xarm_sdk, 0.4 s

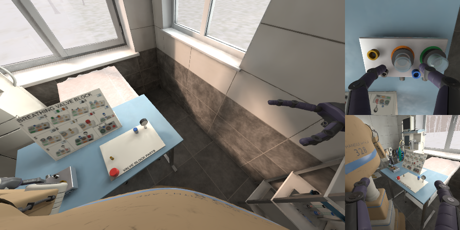R 301 -304 470, -1 98 -19, 99 -2 -12, 126, tips 0 -74 146, 0 74 147. L 99 635 116, 0 0 -100, -67 75 0, 66, tips 0 42 146, 0 -41 147. Base. Camera 88 5 728, 62 4 -78, 7 -100 0
right.set_servo_cartesian([300.8, -303.7, 469.7, -147.6, -76.9, 57.3])
right.set_gripper_position(850)
right.move_thumb(0.0, -74.4, 146.1)
right.move_index(0.0, 73.6, 146.7)
left.set_servo_cartesian([98.6, 635.3, 116.4, 180.0, 0.2, -138.3])
left.set_gripper_position(444)
left.move_thumb(0.0, 41.6, 146.1)
left.move_index(0.0, -40.8, 146.7)
base.move(0.0, 0.0, 0.0)

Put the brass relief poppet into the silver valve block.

right.set_servo_cartesian([300.9, -303.7, 469.7, -148.0, -76.9, 57.7])
left.set_servo_cartesian([100.7, 634.2, 130.5, 180.0, 0.3, -105.8])
left.set_gripper_position(222)
left.move_thumb(0.0, 25.1, 146.2)
left.move_index(0.0, -24.7, 146.7)
base.move(0.0, -0.1, 0.0)
